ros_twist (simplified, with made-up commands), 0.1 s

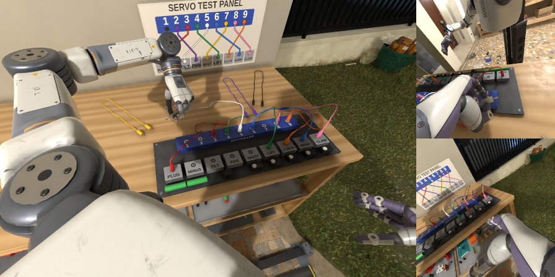R 426 -143 106, -21 82 -53, 98 15 -15, 96, tips 15 -12 123, 21 106 124, 4 106 125, -13 107 122, -28 104 102. L 370 422 113, -32 4 -95, 17 98 -2, 2, tips 18 -35 106, 19 -57 107, 7 -46 62, -10 -43 56, -22 -42 51. Base. Head 40 50. Camera 109 49 527, 49 41 -77, 64 -77 0

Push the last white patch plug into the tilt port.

right_twist: {linear: {x: 0.000, y: 0.000, z: 0.000}, angular: {x: 0.00, y: 0.00, z: 0.00}}
right_gripper: {position: 0.096}
right_thumb: {thumb_x: 0.000, thumb_y: 0.000, thumb_z: 0.000}
right_index: {index_x: 0.000, index_y: 0.000, index_z: 0.000}
right_middle: {middle_x: 0.000, middle_y: 0.000, middle_z: 0.000}
right_ring: {ring_x: 0.000, ring_y: 0.000, ring_z: 0.000}
right_little: {little_x: 0.000, little_y: 0.000, little_z: 0.000}
left_twist: {linear: {x: 0.006, y: -0.119, z: 0.048}, angular: {x: -0.28, y: -0.81, z: -0.16}}
left_gripper: {position: 0.000}
left_thumb: {thumb_x: 0.000, thumb_y: 0.000, thumb_z: 0.000}
left_index: {index_x: 0.000, index_y: 0.000, index_z: 0.000}
left_middle: {middle_x: 0.000, middle_y: 0.000, middle_z: 0.000}
left_ring: {ring_x: 0.000, ring_y: 0.000, ring_z: 0.000}
left_little: {little_x: 0.000, little_y: 0.000, little_z: 0.000}
cmd_vel: {linear: {x: 0.000, y: 0.000}, angular: {z: 0.00}}
head: {pan: 0.00, tilt: 0.00}
